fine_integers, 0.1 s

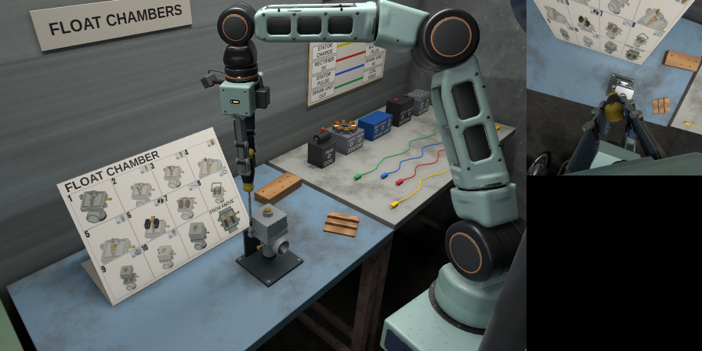R 446 236 303, -1 -1 -100, 64 -77 0, 31. Base. Camera -198 622 719, 71 -47 -52, -56 -82 -3
44647,23645,30287,29486,10742,-120,3053,0,0,0

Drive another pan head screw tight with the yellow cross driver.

44659,23703,30282,25881,17708,-121,2146,2,-3,0
